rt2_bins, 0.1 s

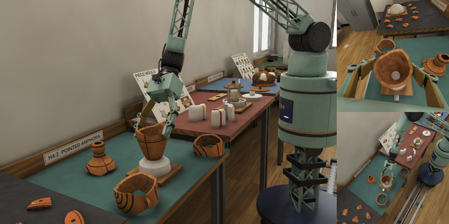R 842 299 887, 37 60 -71, 69 -69 -21, 125. Base. Camera 924 1305 1235, -14 -96 -26, -99 16 -5

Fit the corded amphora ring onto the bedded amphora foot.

0 128 128 128 128 128 128 32 128 128 128
